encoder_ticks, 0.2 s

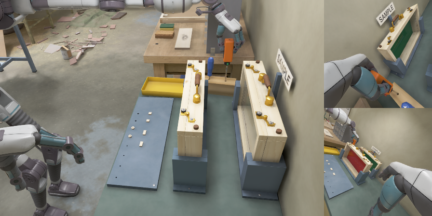R joints 73 99 -54 111 118 -33 -29, 621 -515 348, 25 15 -96, 84 46 29, 119, tips 21 -14 152, 30 130 154, 6 130 155. L joints 107 17 -64 12 87 -57 -45, 1065 339 240, 6 6 -100, -87 50 -2, 28, tips 44 -36 151, 25 -90 155, 6 -79 152. Torso joints 475. Base. Camera 954 -828 783, -16 77 -62, 99 15 -6
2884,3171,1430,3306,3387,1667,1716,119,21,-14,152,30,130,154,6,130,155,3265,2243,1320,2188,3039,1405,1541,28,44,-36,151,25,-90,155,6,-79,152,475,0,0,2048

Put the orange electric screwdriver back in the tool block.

2884,3171,1429,3306,3388,1668,1716,119,21,-14,152,30,130,154,6,130,155,3265,2240,1295,2179,3066,1411,1535,13,38,-66,140,28,-65,148,6,-73,150,475,0,0,2048
